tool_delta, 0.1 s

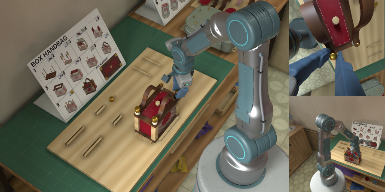R 129 1238 1083, -5 99 16, -29 -17 94, 20. Camera 1404, 0 76 65, 100 0 0

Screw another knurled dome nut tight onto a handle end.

R499500500500500500515
